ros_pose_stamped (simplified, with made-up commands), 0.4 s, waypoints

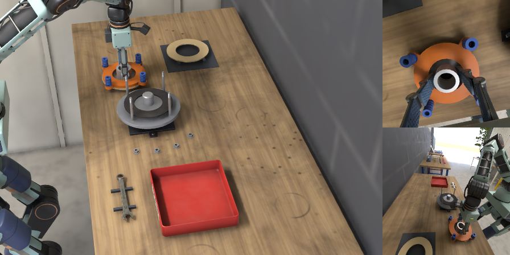R 475 232 32, 0 0 -100, 1 -100 0, 64. Base. Camera 363 -1563 1231, 14 76 -63, 98 -19 -1
pose: {position: {x: 0.4754, y: 0.2316, z: 0.0317}, orientation: {x: -1.000, y: -0.005, z: 0.002, w: 0.002}}
gripper: {position: 0.0644}
base: {forward: 0.0000, left: 0.0000, turn_left: 0.000}

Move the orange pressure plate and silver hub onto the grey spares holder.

pose: {position: {x: 0.4752, y: 0.2301, z: 0.0285}, orientation: {x: -1.000, y: -0.004, z: 0.002, w: 0.003}}
gripper: {position: 0.0889}
base: {forward: 0.0002, left: -0.0001, turn_left: 0.000}
